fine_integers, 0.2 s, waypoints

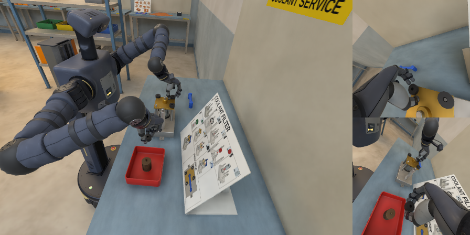R 429 -336 1043, 0 -1 -100, 18 98 0, 22, tips 14 27 124, 24 64 126, 6 64 125, -10 43 56, -22 42 51. L 466 45 999, 1 -1 -100, -67 -74 0, 38, tips 15 -20 125, 24 -73 125, 7 -73 125, -10 -40 66, -21 -39 59. Base. Camera 571 -768 1497, -7 78 -62, 99 14 6
42878,-33584,104281,2843,31276,-78,2178,1397,2714,12440,2363,6355,12552,602,6427,12524,-1004,4321,5571,-2186,4187,5077,46634,4541,99909,29271,-11289,128,3780,1507,-2046,12456,2407,-7337,12515,653,-7315,12538,-991,-4015,6551,-2128,-3886,5937,0,0,0

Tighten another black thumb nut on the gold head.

42870,-33550,104310,2843,31280,-68,694,1625,4509,11946,2148,5264,12266,589,5678,12263,-997,4281,5570,-2135,4157,5098,46549,4576,99854,31195,-3860,-53,3770,1525,-2055,12458,2382,-7363,12539,652,-7359,12534,-992,-3999,6629,-2111,-3952,5851,-20,-2,-3
